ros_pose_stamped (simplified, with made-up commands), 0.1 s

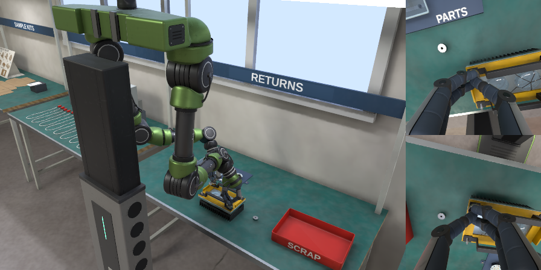R 346 -218 890, 0 1 -100, -29 96 1, 0, tips 0 -2 143, 12 5 145, -12 2 146. L 439 -45 889, 1 1 -100, -30 -95 -1, 0, tips 0 2 144, 12 -2 146, -12 -3 145. Base. Camera -677 -916 1862, 68 58 -45, 65 -76 0
right_pose: {position: {x: 0.3462, y: -0.2180, z: 0.8899}, orientation: {x: -0.146, y: 0.989, z: 0.005, w: 0.001}}
right_gripper: {position: 0.0000}
right_thumb: {thumb_x: 0.0000, thumb_y: -0.0015, thumb_z: 0.1434}
right_index: {index_x: 0.0115, index_y: 0.0047, index_z: 0.1452}
right_middle: {middle_x: -0.0115, middle_y: 0.0020, middle_z: 0.1455}
left_pose: {position: {x: 0.4395, y: -0.0452, z: 0.8886}, orientation: {x: -0.988, y: 0.154, z: -0.002, w: 0.007}}
left_gripper: {position: 0.0000}
left_thumb: {thumb_x: 0.0000, thumb_y: 0.0024, thumb_z: 0.1436}
left_index: {index_x: 0.0115, index_y: -0.0019, index_z: 0.1456}
left_middle: {middle_x: -0.0115, middle_y: -0.0033, middle_z: 0.1454}
base: {forward: 0.0000, left: 0.0000, turn_left: 0.000}

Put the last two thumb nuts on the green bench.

right_pose: {position: {x: 0.3452, y: -0.2181, z: 0.8892}, orientation: {x: 0.193, y: 0.981, z: 0.000, w: 0.003}}
right_thumb: {thumb_x: 0.0000, thumb_y: 0.0057, thumb_z: 0.1399}
right_index: {index_x: 0.0115, index_y: -0.0007, index_z: 0.1429}
right_middle: {middle_x: -0.0115, middle_y: -0.0037, middle_z: 0.1433}
left_pose: {position: {x: 0.4387, y: -0.0463, z: 0.8899}, orientation: {x: -0.923, y: 0.384, z: -0.001, w: 0.000}}
left_thumb: {thumb_x: 0.0000, thumb_y: -0.0044, thumb_z: 0.1406}
left_index: {index_x: 0.0115, index_y: 0.0042, index_z: 0.1433}
left_middle: {middle_x: -0.0115, middle_y: 0.0017, middle_z: 0.1435}
base: {forward: -0.0001, left: 0.0001, turn_left: 0.000}
